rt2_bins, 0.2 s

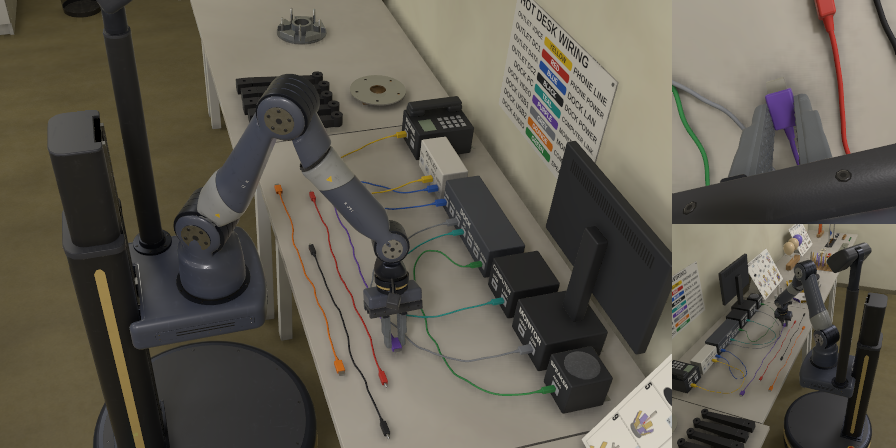R 395 -277 25, 1 -31 -95, -100 -1 0, 19. Base. Camera -38 -1305 1280, 21 73 -65, 96 -26 2

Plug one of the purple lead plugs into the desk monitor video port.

0 131 127 148 128 128 140 255 128 128 128
